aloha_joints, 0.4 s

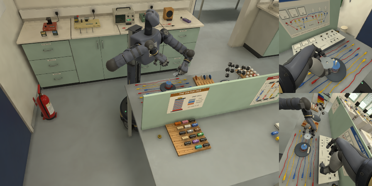R joints 133 76 -93 131 -67 76 -150, 358 -210 349, -6 9 -99, 84 54 0, 40, tips 15 9 116, 15 85 117, 7 43 74, -10 40 66, -22 39 60. L joints 51 28 -45 114 80 -79 29, 418 -15 178, -42 -32 -85, -64 77 3, 30, tips 15 -15 125, 15 -76 125, 6 -44 64, -10 -42 58, -22 -41 52. Torso joints 711. Base. Camera 1008 -1283 1238, -45 56 -70, 76 65 3
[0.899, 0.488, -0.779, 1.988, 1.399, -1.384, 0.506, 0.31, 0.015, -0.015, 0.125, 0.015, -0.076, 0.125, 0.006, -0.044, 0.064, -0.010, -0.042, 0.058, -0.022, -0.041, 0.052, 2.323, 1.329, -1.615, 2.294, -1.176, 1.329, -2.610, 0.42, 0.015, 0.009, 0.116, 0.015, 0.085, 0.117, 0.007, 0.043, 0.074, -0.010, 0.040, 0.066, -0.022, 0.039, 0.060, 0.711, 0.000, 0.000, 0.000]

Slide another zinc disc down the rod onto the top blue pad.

[0.712, 0.454, -0.783, 2.015, 1.383, -1.224, 0.562, 0.15, 0.015, -0.023, 0.124, 0.016, -0.068, 0.124, 0.006, -0.044, 0.064, -0.010, -0.042, 0.058, -0.021, -0.041, 0.053, 2.323, 1.328, -1.615, 2.295, -1.176, 1.328, -2.609, 0.42, 0.015, 0.009, 0.116, 0.015, 0.086, 0.117, 0.007, 0.043, 0.075, -0.010, 0.040, 0.066, -0.021, 0.039, 0.059, 0.711, 0.000, 0.000, 0.000]
